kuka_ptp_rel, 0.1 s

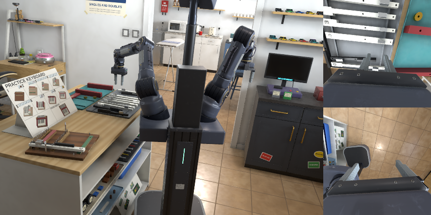R joints 32 -9 2 104 -18 75 -27, 287 -427 1108, 0 0 -100, 0 -100 0, 110. L joints -10 55 -60 64 30 71 125, 567 400 956, -1 0 -100, 31 95 0, 38. Torso joints 537. Base. Camera -1444 238 1544, 93 -8 -35, -6 -100 8

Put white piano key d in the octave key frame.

L: PTP_REL {A1 2.30, A2 3.11, A3 1.09, A4 -7.87, A5 0.48, A6 3.39, A7 2.80}
